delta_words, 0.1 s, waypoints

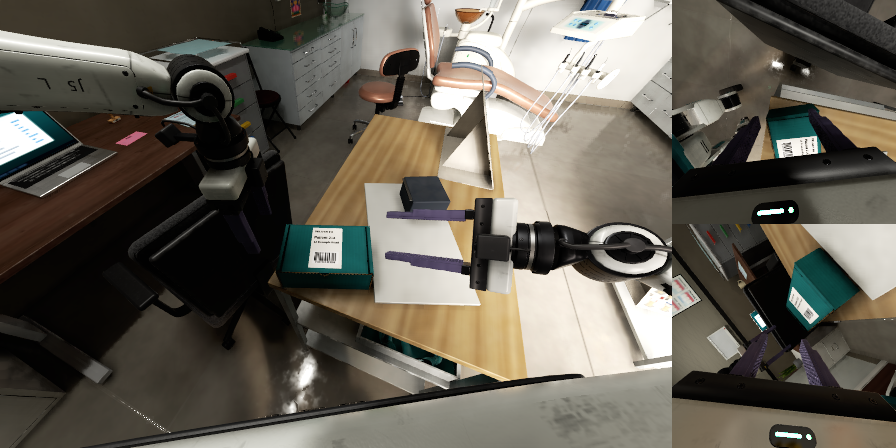R 103 315 240, -86 36 38, -2 71 -71, 61. L -159 359 294, 1 100 0, 3 0 100, 90. Base. Head -7 50. Camera 1333, 0 76 65, 100 0 0

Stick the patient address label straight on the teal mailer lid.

R right 4 up 5 tipaway 0 L left 18 up 4 away 2 tipaway 0 B500500500 E500499
